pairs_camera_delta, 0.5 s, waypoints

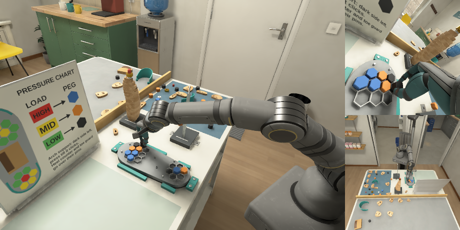R -109 96 786, -7 81 58, -49 -53 69, 8, tips 12 25 104, 14 54 105, 6 37 53. Base. Camera 596, 7 -81 -58

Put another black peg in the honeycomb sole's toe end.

position x=-1 y=+8 z=+6 rotation rx=+0.0 ry=+0.3 rz=+0.3 grip=-8 thumb thumb_x=+2 thumb_y=+9 thumb_z=-3 index index_x=+1 index_y=-10 index_z=-4 middle middle_x=+0 middle_y=+0 middle_z=+0 | base forward=+0 left=+0 turn_left=+0.0
